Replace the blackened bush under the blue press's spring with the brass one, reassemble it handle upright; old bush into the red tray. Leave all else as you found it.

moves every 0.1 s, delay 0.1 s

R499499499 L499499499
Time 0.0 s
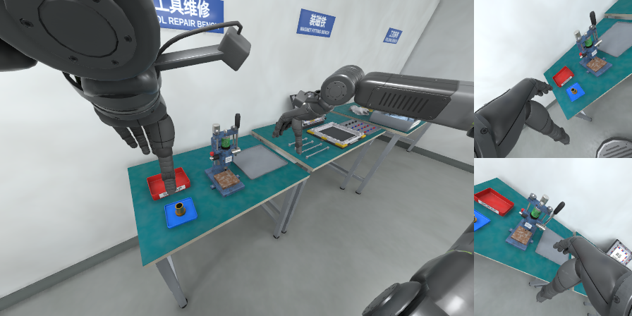C535 R545563367500600500454500589096t515488623i521606624m504606625r487607622l472604602e611517289 L471542304500600500545500411096t515512623i521394624m504394625r487393622l472396602e410503249 E473530

R499496499 L499496498
R500490498e503498501 L500490498e501497503
R500482498501500500500e504491501 L500482498501500500500e501491504
R500475498e503483500 L500476498e502485503
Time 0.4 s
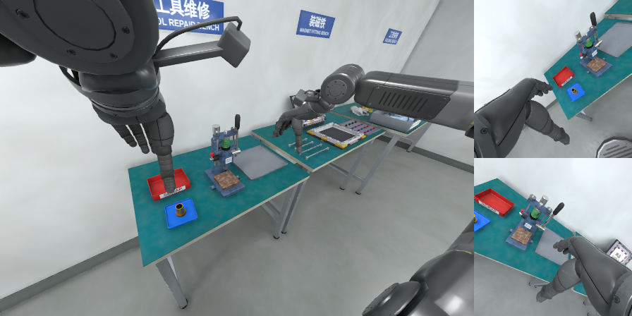C534 R544563369500600500454500589096t515488623i521606624m504606625r487607622l472604602e611519291 L470541305500600500546500411096t515512623i521394624m504394625r487393622l472396602e410505250 E473530

R500471498e501479500 L500472498e503482501
R499472498e500478500 L500474498e503482500
R499476499e500478500 L499477499e503482500
R499479500e500478500 L498479500e502482500
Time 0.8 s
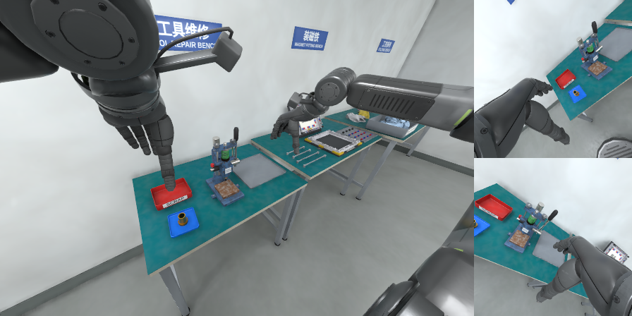C532 R543562372500600501454499589096t515488623i521606624m504606625r487607622l472604602e609520295 L469541309500600501546501411096t515512623i521394624m504394625r487393622l472396602e408508254 E473530

R499478500e500478500 L499478500e502481500
R498477500e499478500 L499477500e502481500
R499479500e500479501 L499479499e502482500
R499479500e500480501 L498480499e501482501
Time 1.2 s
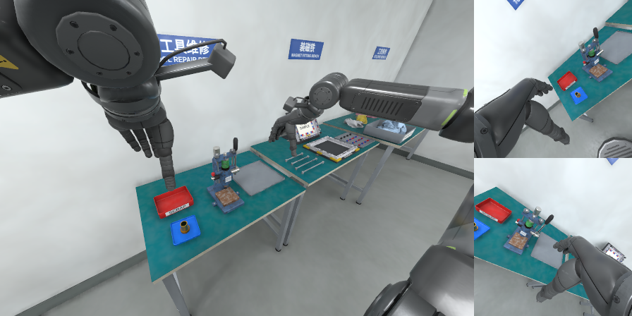C531 R541563375500600501454499589096t515488623i521606624m504606625r487607622l472604602e607520298 L467542312500600501546501411096t515512623i521394624m504394625r487393622l472396602e407510257 E473530

R499478499e500479501 L498479500e501481501
R499481499e500480501 L499481500e501482502
R499488499499500500500e501484502 L499488500e500487503
R499495499e501493502 Le500495503
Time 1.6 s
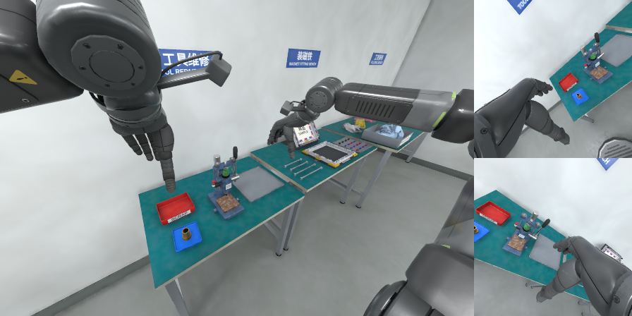C530 R540566377500600500454500589096t515488623i521606624m504606625r487607622l472604602e606521300 L466544314500600501545501411096t515512623i521394624m504394625r487393622l472396602e406512259 E473530

Re500500501
R499499499
L499497498
hold
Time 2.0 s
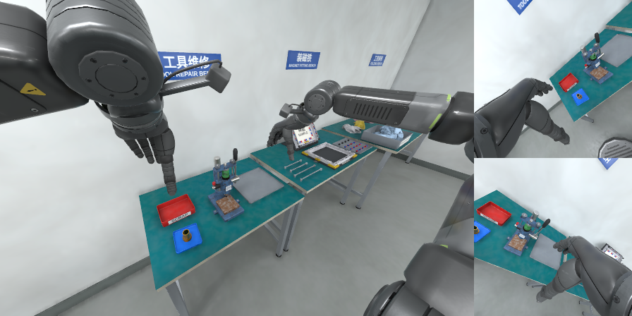C530 R540566377500600500454500589096t515488623i521606624m504606625r487607622l472604602e606521300 L466545314500600501546501411096t515512623i521394624m504394625r487393622l472396602e406513259 E473530

hold
B503495501
B508488502
L501499501499500500500 B514479504
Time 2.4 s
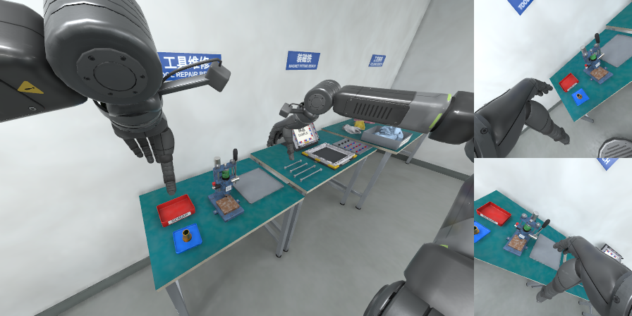C530 R540565378500600500454500589096t515488623i521606624m504606625r487607622l472604602e607522302 L466544315500600501546501411096t515512623i521394624m504394625r487393622l472396602e407513261 E473530

B520472506
B525464508
B530457508
B533452509
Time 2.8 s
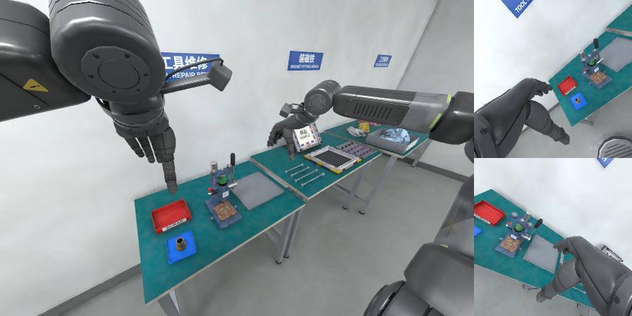C530 R540566378500600500454500589096t515488623i521606624m504606625r487607622l472604602e606522301 L466544315500600500546500411096t515512623i521394624m504394625r487393622l472396602e407513260 E473530

B537448510
B538445512
B540442512
B541440512
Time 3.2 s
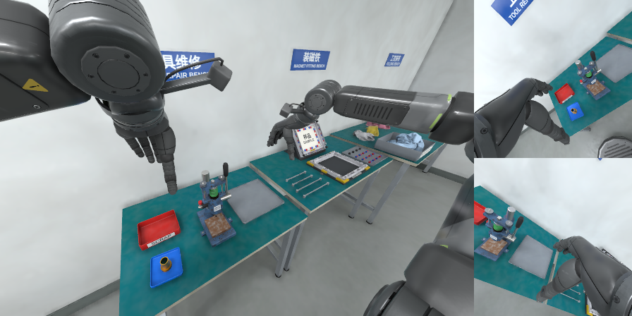C530 R540566378500600500454500589096t515488623i521606624m504606625r487607622l472604602e606522300 L466544314500600500546500411096t515512623i521394624m504394625r487393622l472396602e407513260 E473530

B541441511
B540443511
B538445511
B536448511
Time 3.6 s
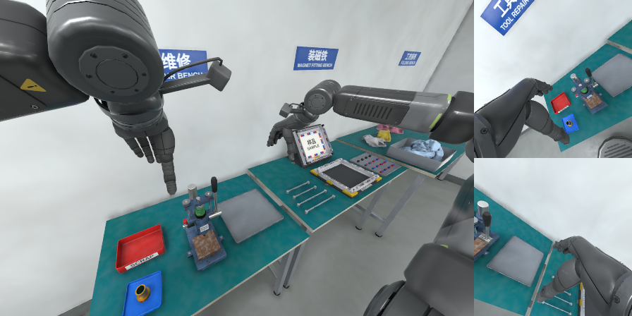C530 R540566377500600500454500589096t515488623i521606624m504606625r487607622l472604602e605521299 L466544314500600500546500411096t515512623i521394624m504394625r487393622l472396602e406513259 E473530

B532454510
B528459508
B523466506
B518474505
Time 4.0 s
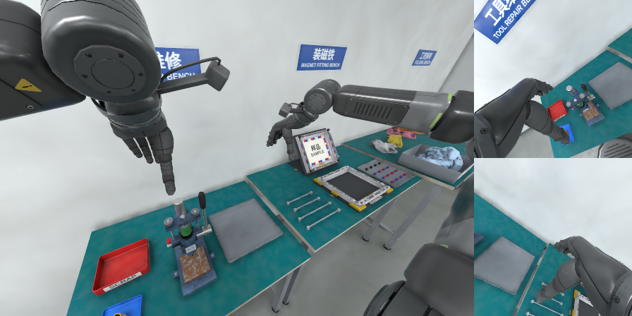C530 R539566377500600499454500589096t515488623i521606624m504606625r487607622l472604602e605521298 L465545314500600500546500411096t515512623i521394624m504394625r487393622l472396602e405513258 E473530

B513482504
B507490502
hold
hold
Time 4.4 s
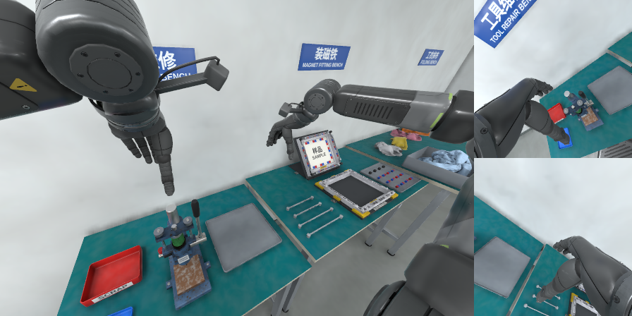C530 R539566376500600499454500589096t515488623i521606624m504606625r487607622l472604602e605521299 L465544313500600500546500411096t515512623i521394624m504394625r487393622l472396602e405513258 E473530

hold
hold
hold
hold
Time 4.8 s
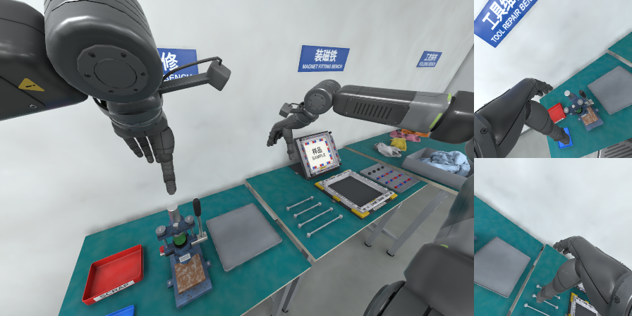C530 R540566377500600500454500589096t515488623i521606624m504606625r487607622l472604602e606522300 L466544314500600500545500411096t515512623i521394624m504394625r487393622l472396602e407513260 E473530

hold
hold
hold
hold
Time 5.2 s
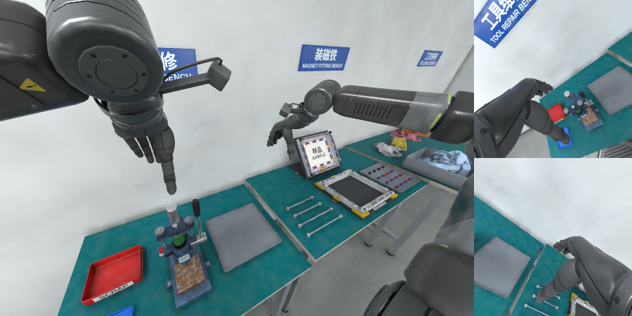C530 R540566377500600500454500589096t515488623i521606624m504606625r487607622l472604602e606521300 L466544314500600500546500411096t515512623i521394624m504394625r487393622l472396602e406513259 E473530

E501501
E516513
E544535
E575560
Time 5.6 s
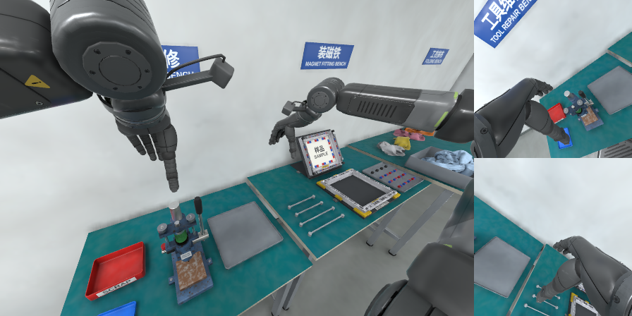C533 R548565375500600500459500591096t515488623i521606624m504606625r487607622l472604602e610520294 L471543316500600500541500409096t515512623i521394624m504394625r487393622l472396602e408512265 E476533

E594575
E592573
E567554
hold
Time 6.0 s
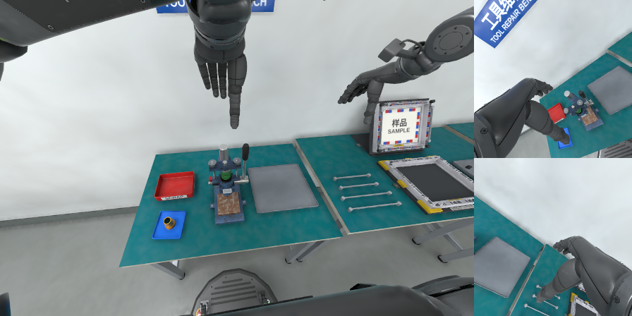C550 R597559352499600500494500600096t515488623i521606624m504606625r487607622l472604602e627514254 L504537324500600500506500400096t515512623i521394624m504394625r487393622l472396602e428506298 E497549

hold
hold
hold
hold
hold
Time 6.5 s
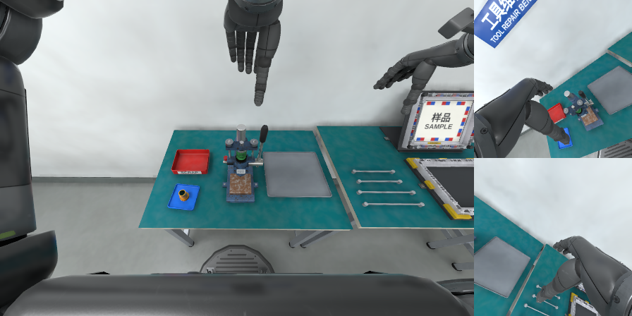C552 R604558347499600500500500600096t515488623i521606624m504606625r487607622l472604602e628513248 L509536324500600500500500400096t515512623i521394624m504394625r487393622l472396602e431505302 E500552

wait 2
Li501500500r500513502l500503502
Li502500500m501500500r500540494l502524507
Li502500500m502500500r502561468l506556494
Lr503550450l507560465
Lr502524457l504537454
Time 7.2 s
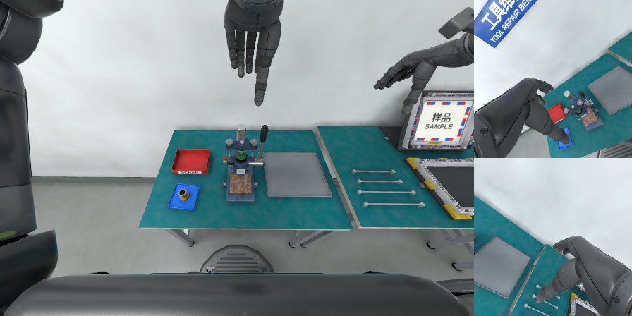C552 R604558347499600500500500600096t515488623i521606624m504606625r487607622l472604602e628513248 L509536324500600500500500400096t515512623i523395624m505394625r488449603l476440604e431505302 E500552

Lr501505479l501508468
Ll500499486
Lr500499495l501499494
hold
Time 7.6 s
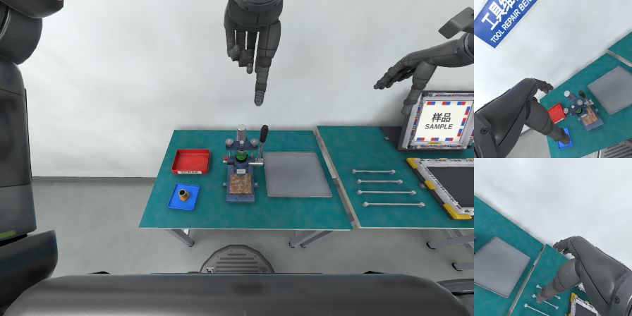C552 R604558347499600500500500600096t515488623i521606624m504606625r487607622l472604602e628513248 L509536324500600500500500400096t515512623i523394624m506394625r490461571l478461563e431505302 E500552

Ri501500500r500487501l500497502 Lr500500498
Ri502500500m501500500r500460494l502476507 Lr500500499
Ri502500500m502500500r502439468l506444494
Rm502500500r503450451l507440465
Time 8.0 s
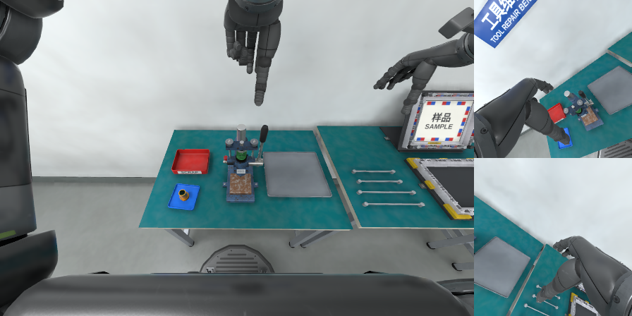C552 R604558347499600500500500600096t515488623i523605624m505606625r487577619l473588609e628513248 L509536324500600500500500400096t515512623i523394624m506394625r490460567l479461559e431505302 E500552

Rr502476457l504464454
Rl501492468
Rr500500494l500501486
Rr501500498
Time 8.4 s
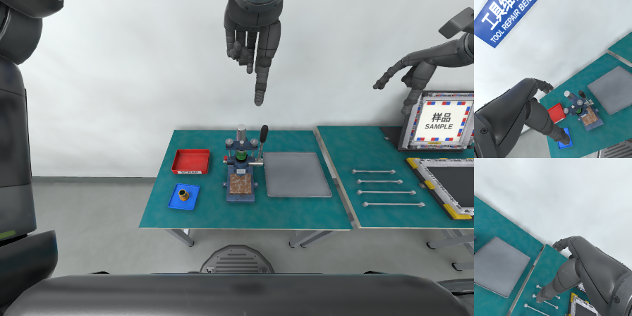C552 R604558347499600500500500600096t515488623i523606624m506606625r490539571l478539564e628513248 L509536324500600500500500400096t515512623i523394624m506394625r490460567l479461559e431505302 E500552

R500500499500500501500r500501496l501500497
R502504497499501503500r500501496
R506509493498502507500r500500498e506511494
R509516490497502511500r500500499e509517491
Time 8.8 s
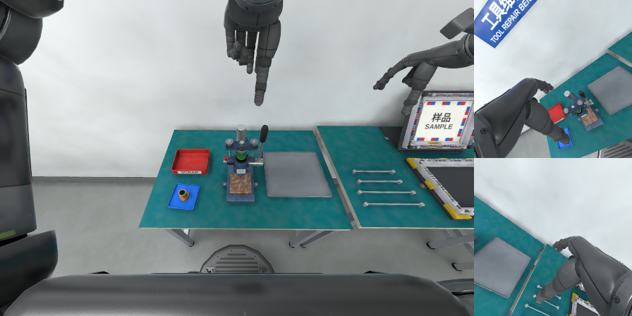C552 R604559347496600499500501600096t515488623i523606624m506606625r490540567l479539560e629516247 L509536324500600500500500400096t515512623i523394624m506394625r490460567l479461559e431505302 E500552

R511524487496502516500e513527489
R509530485495503520500e515536488
R504536485495502524500e514542489
R497540486495501528500e512548490
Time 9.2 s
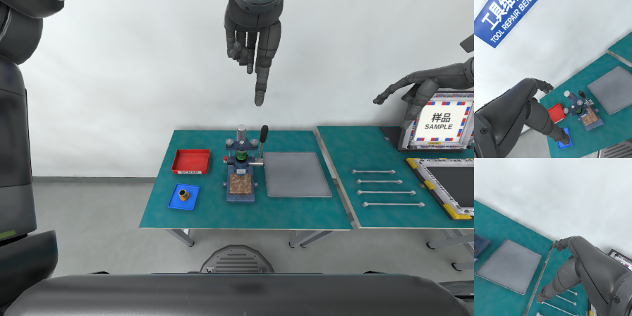C552 R608570341472596494503508600096t515488623i523606624m506606625r490540566l479539560e634529243 L509537325500600500500500400096t515512623i523394624m506394625r490460567l479461559e431505302 E500552

R488542488496499531500e510555493
R477542491496497533500e507559498
R466540496497496534500e501562504
R458537499497495534500e496563509
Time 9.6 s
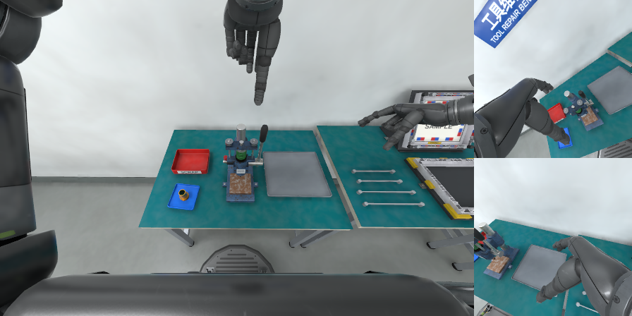C552 R600587337433573487495513599096t515488623i523606624m506606625r490540566l479539560e637553242 L509536324500600500500500400096t515512623i523394624m506394625r490460567l479461559e431504303 E500552

R451529503499494533500e492557514
R447524505499493531500e488554518
R445515506500492529500e484549521
R447509506500492526500e482541522
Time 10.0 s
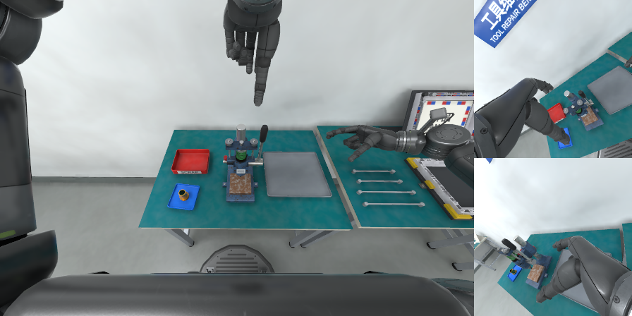C552 R579597338409535478480510598096t515488623i523606624m506606625r490540566l479539560e632576249 L509536324500600500500500400096t515512623i523394624m506394625r490460567l479461559e431505302 E500552

R451506506500493522500e482534521
R458503505500495518500e483527519
R465500503500496514500e486520515
R475499502500497510500e490513511
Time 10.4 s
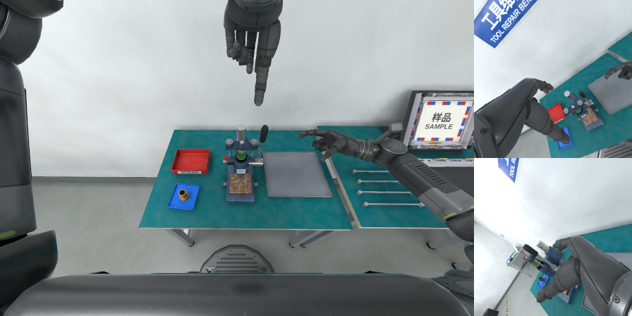C552 R561599339405509469470503595096t515488623i523606624m506606625r490540566l479539560e627586255 L509536324500600500500500400096t515512623i523394624m506394625r490460567l479461559e431505302 E500552

R486499501500498505500
hold
hold
hold
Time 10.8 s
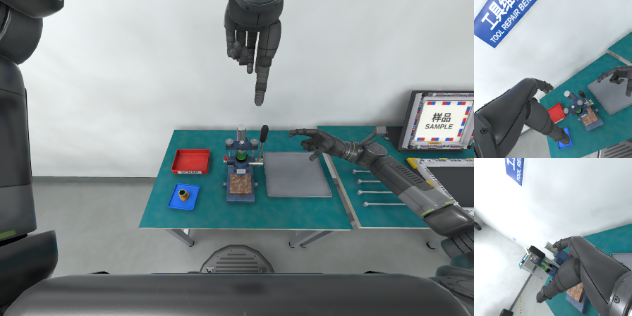C552 R555598340406500466466500594096t515488623i523606624m506606625r490540566l479539560e624590258 L509536324500600500500500400096t515512623i523394624m506394625r490460567l479461559e431505302 E500552

hold
R499498499
R498498498
R498498498
hold
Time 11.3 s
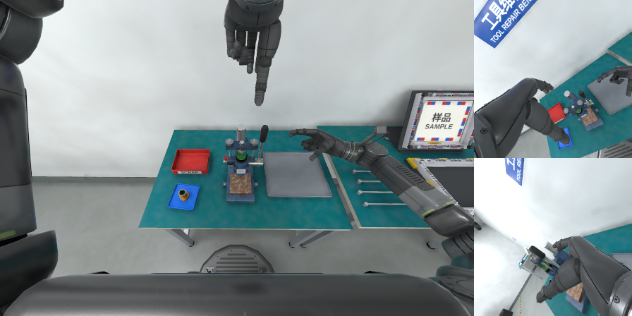C552 R554598340406500466466500594096t515488623i523606624m506606625r490540566l479539560e624589258 L509536324500600500500500400096t515512623i523394624m506394625r490460567l479461559e431505302 E500552

hold
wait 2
L501501498499500498500
L504503496496501495500
L507505493494501492500e497504502
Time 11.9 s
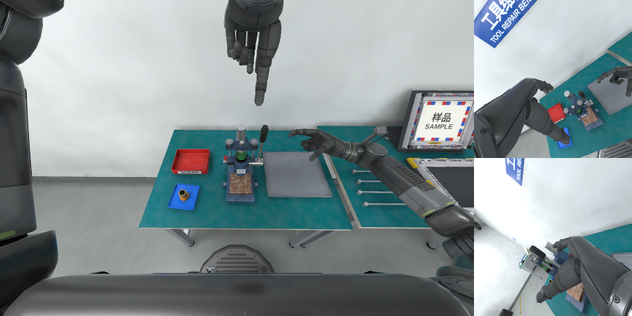C552 R555598340406500466466500594096t515488623i523606624m506606625r490540566l479539560e624589258 L510537324502600499500499400096t515512623i523394624m506394625r490460567l479461559e431506303 E500552

L510507490491501490500e496504502
L513508486488501487500e495507504
L516508483485500483500e493512506
L519506480482499480500e491514506
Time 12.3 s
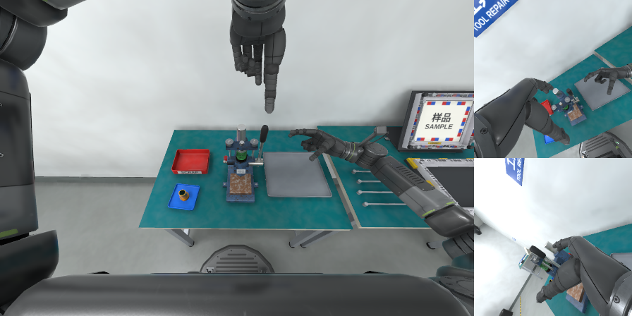C552 R555598340406500466466500594096t515488623i523606624m506606625r490540566l479539560e624589258 L516540319517597485497485401096t515512623i523394624m506394625r490460567l479461559e428509304 E500552

L520503477479498478500e490516506
L521497473476497476500e489517506
L521491471472496474500e488520507
R499498499 L521484471467494472500e486522507
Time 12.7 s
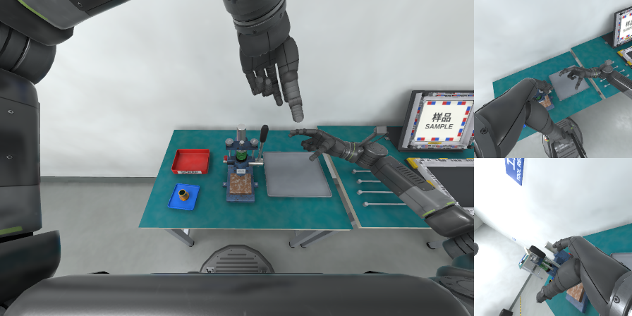C552 R555598340406500466466500594096t515488623i523606624m506606625r490540566l479539560e624589258 L526540308547577458491456410096t515512623i523394624m506394625r490460567l479461559e424516307 E500552

L518477474463492472500e485523506
L515468477459491472500e484525505
L510460484455489471500e483528504
L504453493451488472500e482530503
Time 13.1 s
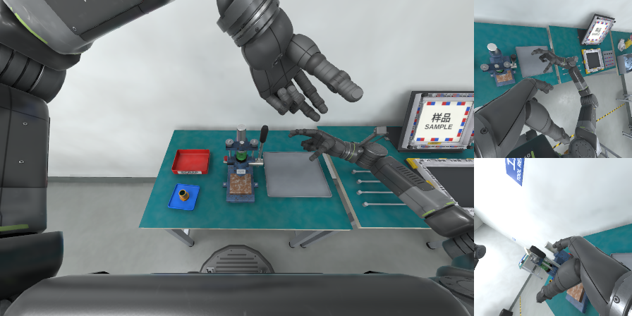C552 R555598340406500466466500594096t515488623i523606624m506606625r490540566l479539560e624589258 L535528298574523437475422442096t515512623i523394624m506394625r490460567l479461559e417526309 E500552

L497449504448487473500e482529501
L490448517445487474500e480529499
L482451531442486474500e481531498
L474457544438487475500e482534497
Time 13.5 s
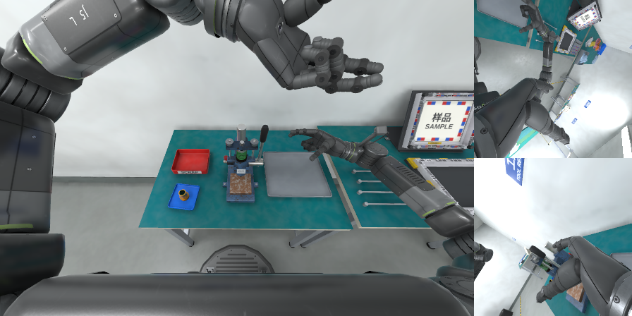C552 R555598340406500466466500594096t515488623i523606624m506606625r490540566l479539560e624589258 L534504302580452463448414500096t515512623i523394624m506394625r490460567l479461559e410537308 E500552

L467469555437488476500e482533495
L462484564437488476500e482532493
L457498569437488477500
L453515571436488477500
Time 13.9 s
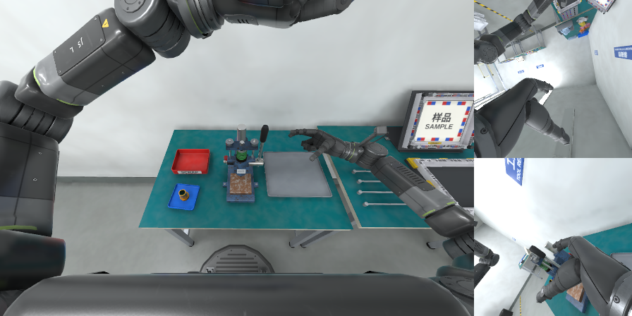C552 R555598340406500466466500594096t515488623i523606624m506606625r490540566l479539560e624589258 L520492329557426536421461547096t515512623i523394624m506394625r490460567l479461559e402549305 E500552

L451532568437488477500
L450548562438487478500
L451560552440487479500
L453569540443486480500
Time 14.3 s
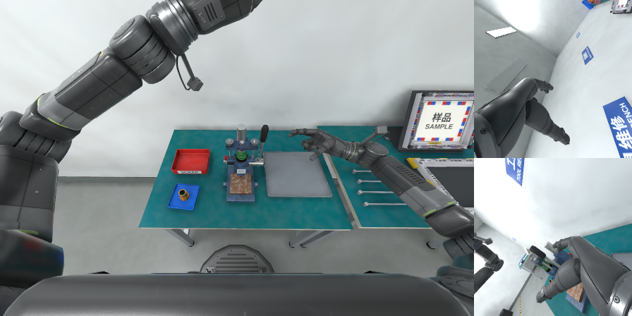C552 R555598340406500466466500594096t515488623i523606624m506606625r490540566l479539560e624589258 L499509358528474592412530536096t515512623i523394624m506394625r490460567l479461559e394560300 E500552

L455576528445485481500
L457579516447484483500
L460578504451483485500
L463575493454483487500
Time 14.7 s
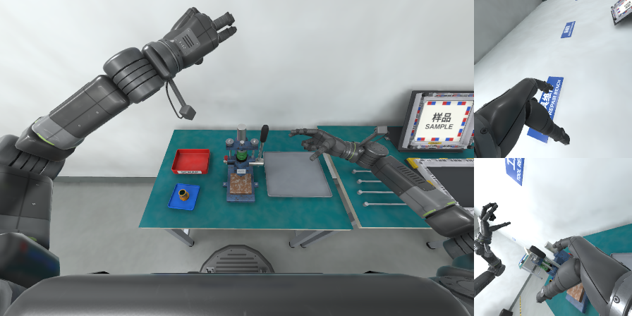C552 R555598340406500466466500594096t515488623i523606624m506606625r490540566l479539560e625589258 L480544369510544589423560479096t515512623i523394624m506394625r490460567l479461559e389567293 E500552

L466570484458483490500e490514485
L469563478462484492500e492512486
L473556473465485494500e492509487
L475548471469486496500e492506488
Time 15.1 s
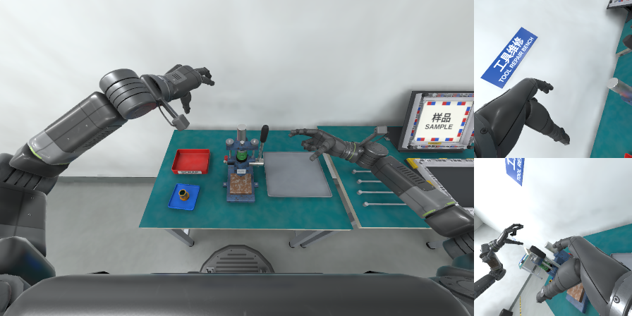C552 R555598340406500466466500594096t515488623i523606624m506606625r490540566l479539560e625589258 L467574361503585552442544431096t515512623i523394624m506394625r490460567l479461559e384573286 E500552

L478541470472487498500e494505490
L481534471476489499500e495505491
L484526474480490499500e497504493
L487520478484492500500
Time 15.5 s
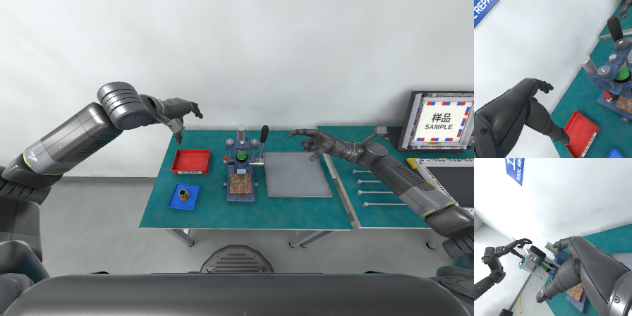C552 R555598340406500466466500594096t515488623i523606624m506606625r490540566l479539560e625589258 L458591348501599517458516411096t515512623i523394624m506394625r490460567l479461559e382575282 E500552

L491515483488494500500
L493510488491496500500
L496505493
L498501497498499501500
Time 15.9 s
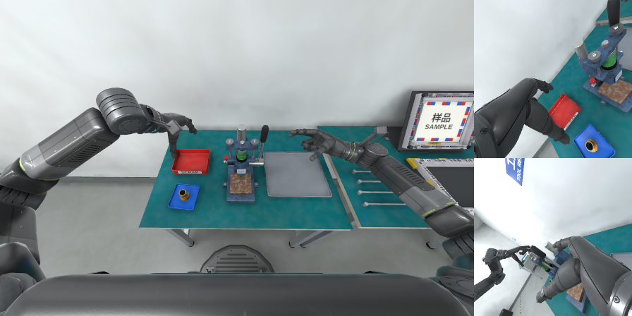C552 R555598340406500466466500594096t515488623i523606624m506606625r490540566l479539560e625589258 L455597341501600502465502406096t515512623i523394624m506394625r490460567l479461559e381575281 E500552

hold
hold
hold
hold
L499498499
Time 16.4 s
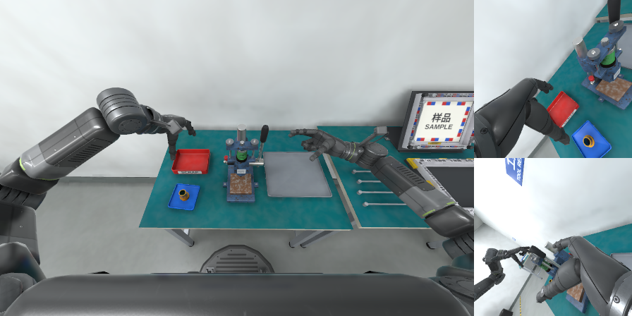C552 R555598340406500466466500594096t515488623i523606624m506606625r490540566l479539560e625589258 L454598340500600500466500406096t515512623i523394624m506394625r490460567l479461559e381575281 E500552

hold
hold
hold
R479507510t500503501i500494501m500497500e483521510 L494521494t500497501i500506501m500503500
R459516522t500509501i500488501m500491500e464540521 L487542489t500491501i500512501m500509500
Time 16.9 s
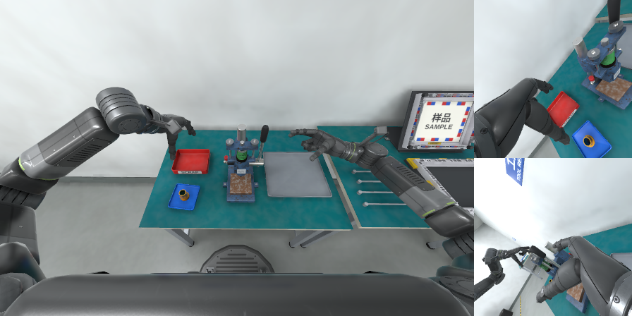C552 R554598340406500466466500594096t515488623i523605624m506606625r490540566l479539560e622592259 L454598340500600500465500406096t515512623i523395624m506394625r490460567l479461559e380576279 E500552

R447520528t500512501i500486501m500488500e456542528 L483555486t500488501i501514501m500512500
R450518526t500511500i501488500m500488500 L482553486t500489500i501512500m500512500
R468511516t500511500i501489500m500488500 L484553486t500489500i500511500m500512500
Rt500513500i500489500m500488500 L485553486t500487500i500511500m500512500
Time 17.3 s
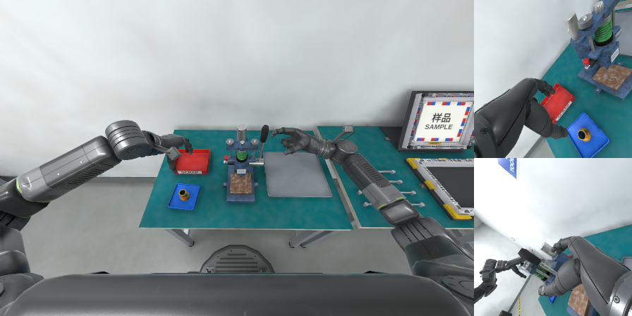C552 R535606350406500466466500594074t515501624i524588626m506592625r490540566l479539560e608604269 L448620335500600500465499406074t515499624i524412626m506408625r490460567l479461559e375580266 E500552

R501500500t500514500i500489500m500488500 L486553485501500499500t500486500i500511500m500512500
Rt500512500i500488500m500488500 L485552485t500488500i500505500m500512500
Rt500510500i500495500m500489500 L485552486t500497500i500505500m500505500
Rt500502500i500496500m500495500 L485549487t500498500m500504500
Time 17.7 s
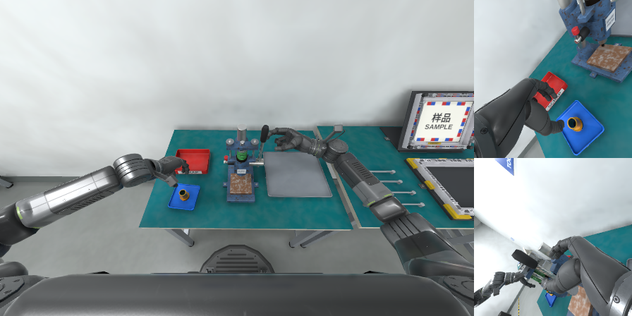C552 R534607351406500466466500594044t515517624i524574626m506577625r490540566l479539560e607605270 L442642330501600500465501406046t515483624i524423626m506423625r490460567l479461559e372583256 E500552

Rt500502500i500498500m500496500 L491532492t500501500i500501500m500501500
Rt500499500i500499500m500499500 L497511497t500491499i499504499m500506499r500499498l500500499
Rt500509499i499495499m500495499r500500499l500500499 Lt500498500i500501500m501501500r500500499l500500501
Rt500502500i500499500m500499500l500500499 Lt500494499i500503499m500503499l500500501
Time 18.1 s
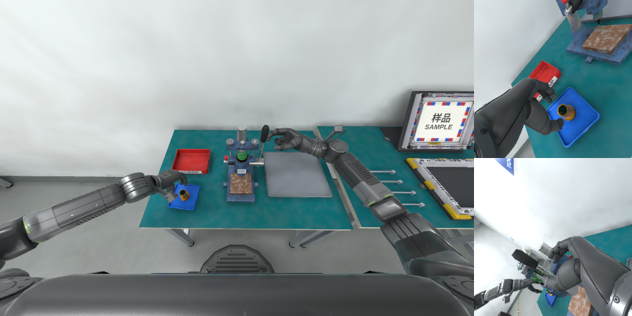C552 R534607351406500466466500594038t515519624i524572626m506572625r490540566l479539560e608605270 L439653327501600500465501406038t515480624i523427625m506427625r490460566l479461559e372584253 E500552

Rt500505499i500498499m500497499 Lt500502500i500499500m500498500
Rt500499500i500502500m500502500l500500501 L500499500
R501499500
hold
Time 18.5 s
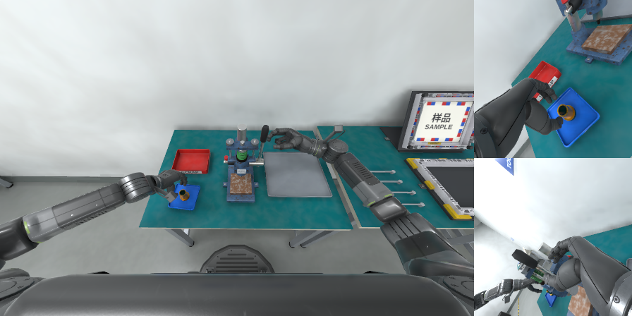C552 R534607351406500466466500594032t515523624i523571625m506571625r490540566l479539560e608605270 L439653327501600500465501406039t515480624i523426625m506426625r490460566l479461560e372584253 E500552

hold
Rr500500501
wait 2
R490500495500500501500
R479500492
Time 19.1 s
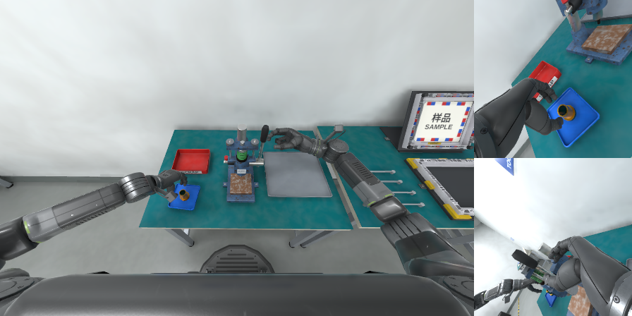C552 R533606351406500466466500594034t515523624i523571625m506572625r490540566l479539560e607605269 L439653327501600500465501406040t515481624i523426625m506426625r490460566l479461560e372584253 E500552

R475500490499500501500
R480499492
R488499495
hold
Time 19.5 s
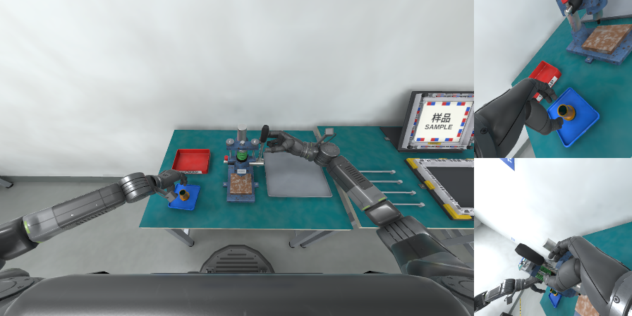C552 R525606348406499466466501594034t515523624i523571625m506572625r490540566l479539560e606607268 L439653327501600500465501406040t515481624i523426625m506426625r490460566l479461560e372584253 E500552

hold
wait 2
Rt500502500i500498500m500498500
Rt500504500i500496500m500496500
hold
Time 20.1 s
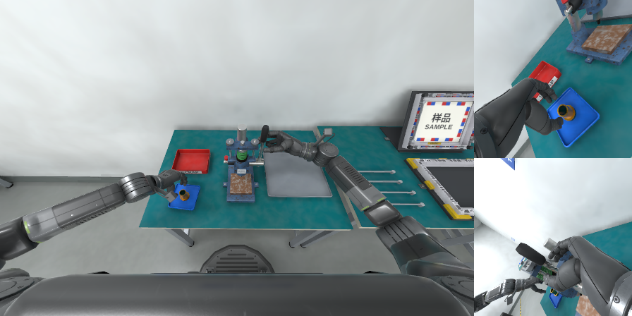C552 R524606348406499466466501594030t515525624i523569625m506570625r490540566l479539560e606607268 L439653327501600500465501406040t515481624i523426625m506426625r490460566l479461560e372584253 E500552

Rt500504500i500496500m500496500
Rt500503500i500496500m500496500
Rt500503500i500496500m500496500
Rt500503500i500496500m500496500
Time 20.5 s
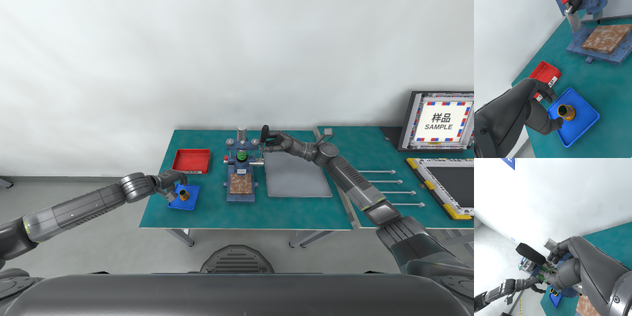C552 R525606348406499466466501594021t515529624i523564625m506565625r490540566l479539560e606607268 L439653327501600500465501406040t515481624i523426625m506426625r490460566l479461560e372584253 E500552

Rt500503500i500496500m500496500
Rt500503500i500496500m500496500
Rt500503500i500496500m500496500
Rt500503500i500496500m500496500
